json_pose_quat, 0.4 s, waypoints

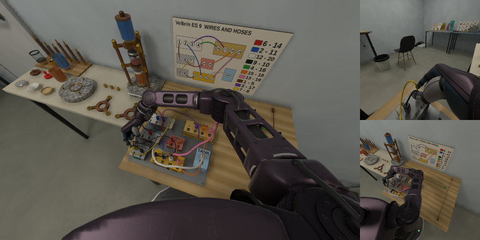R 337 165 84, -66 1 -75, 1 100 0, 1, tips 12 28 105, 13 48 106, 6 37 62, -8 34 55, -18 33 50. Base. Head -5 57. Camera 121 -7 579, 54 -4 -84, -8 -100 0
{"arm": {"position": [0.337, 0.165, 0.084], "rotation": [0.352, -0.004, -0.936, -0.002], "gripper": 0.001, "thumb": [0.012, 0.028, 0.105], "index": [0.013, 0.048, 0.106], "middle": [0.006, 0.037, 0.062], "ring": [-0.008, 0.034, 0.055], "little": [-0.018, 0.033, 0.050]}, "base": [0.000, 0.000, 0.000], "head": [-0.084, 0.999]}

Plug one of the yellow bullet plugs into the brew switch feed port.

{"arm": {"position": [0.337, 0.165, 0.081], "gripper": 0.000, "thumb": [0.013, 0.036, 0.105], "index": [0.015, 0.040, 0.104], "little": [-0.017, 0.033, 0.051]}, "head": [-0.086, 0.999]}
